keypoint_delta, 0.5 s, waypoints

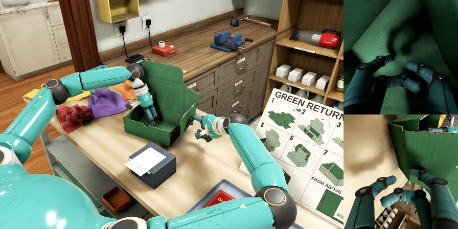R 87 625 854, -42 55 72, -43 -82 37, 3, tips 0 -18 140, 12 26 146, -12 -22 97. L -91 678 966, 27 96 -11, -38 21 90, 4, tips 0 21 139, 12 -21 146, -12 22 97. Base. Camera 1555, -1 55 83, 100 2 0

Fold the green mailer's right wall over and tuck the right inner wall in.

R452493523509499507503492508t500500500i500503501m500500500 L502512499498501499495503507t500499499i500500503m500500500 B500500500
